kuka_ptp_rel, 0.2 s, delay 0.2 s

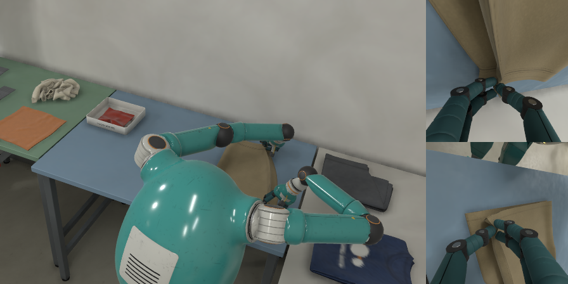R joints 79 67 -61 121 104 -68 -40, 365 -94 849, -24 44 -86, -19 85 49, 0, tips 0 -11 145, 12 3 147, -12 3 146. L joints 104 13 -73 28 45 -82 -25, 733 122 844, 40 48 -78, -46 84 29, 0, tips 0 6 146, 12 -9 147, -12 -7 147. Torso joints 418. Base. Camera -826 -578 2093, 67 43 -60, 59 -80 9

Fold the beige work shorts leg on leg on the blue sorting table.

R: PTP_REL {A1 -0.62, A2 0.32, A3 -0.19, A4 0.43, A5 -1.30, A6 0.84, A7 -0.29}
L: PTP_REL {A1 0.03, A2 -1.16, A3 0.02, A4 -2.10, A5 -0.07, A6 0.89, A7 -0.50}
